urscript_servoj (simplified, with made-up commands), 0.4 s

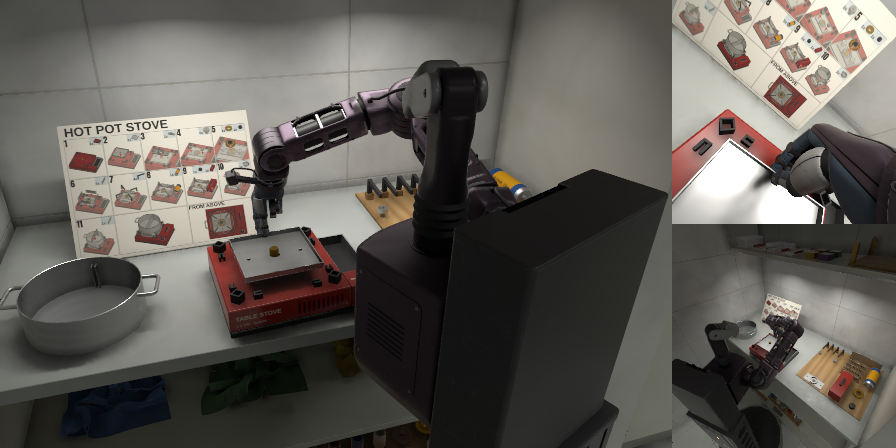R joints 119 19 -119 94 93 -69 92, 532 -30 97, -22 11 -97, 91 -34 -24, 0, tips 13 34 104, 20 42 105, 6 44 104, -9 36 47, -18 36 43. Torso joints 538. Base. Camera -339 466 643, 69 -55 -47, -62 -79 1
servoj([2.0809, 0.3310, -2.0824, 1.6359, 1.6276, -1.2112, 1.6142])
rq_move(255)
set_thumb([0.013, 0.034, 0.104])
set_index([0.020, 0.042, 0.105])
set_middle([0.006, 0.044, 0.104])
set_ring([-0.009, 0.036, 0.047])
set_little([-0.018, 0.036, 0.043])
set_torso([0.538])
set_base([0.000, 0.000, 0.0000])

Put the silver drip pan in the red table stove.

servoj([2.0422, 0.3250, -2.0941, 1.6308, 1.6035, -1.1940, 1.6257])
set_thumb([0.019, 0.072, 0.079])
set_index([0.014, 0.024, 0.095])
set_middle([0.003, 0.025, 0.092])
set_ring([-0.009, 0.035, 0.047])
set_little([-0.018, 0.036, 0.042])
set_base([0.000, 0.000, 0.0005])
